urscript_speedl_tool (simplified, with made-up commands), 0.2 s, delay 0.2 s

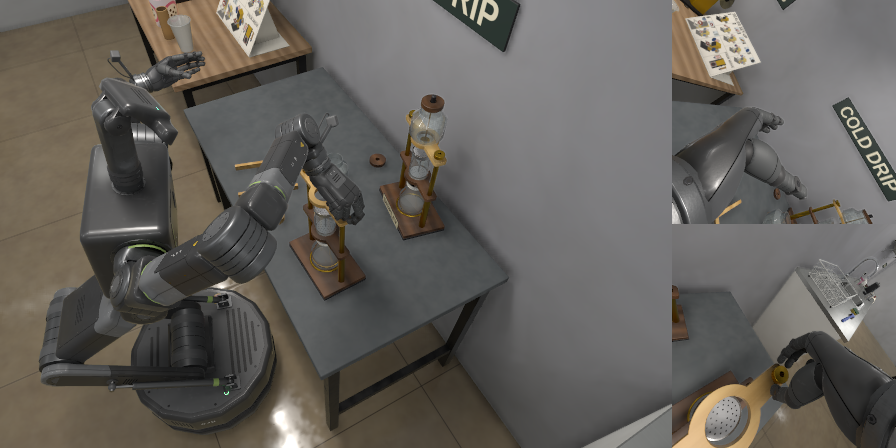R 18 809 653, -1 100 0, 84 0 -54, 34, tips 15 22 124, 23 71 125, 6 71 125, -10 40 66, -22 40 58. L -419 770 1177, 99 -12 -8, -9 -7 -99, 96, tips 15 12 123, 21 -106 124, 4 -106 125, -13 -107 122, -28 -104 102. Base. Camera 1138, 0 79 61, 100 0 0

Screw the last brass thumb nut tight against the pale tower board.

right: speedl(in_tool([0.001, 0.002, 0.001, -0.02, -0.02, -1.87]), a=5)
right: rq_move(163)
right: set_thumb([0.000, 0.000, 0.000])
right: set_index([0.000, 0.000, 0.000])
right: set_middle([0.000, 0.000, 0.000])
right: set_ring([0.000, 0.000, 0.000])
right: set_little([0.002, -0.005, 0.007])
left: speedl(in_tool([0.000, 0.000, 0.000, 0.00, 0.00, 0.00]), a=5)
left: rq_move(0)
left: set_thumb([0.000, 0.000, 0.000])
left: set_index([0.000, 0.000, 0.000])
left: set_middle([0.000, 0.000, 0.000])
left: set_ring([0.000, 0.000, 0.000])
left: set_little([0.000, 0.000, 0.000])
set_base([0.000, 0.000, 0.00])
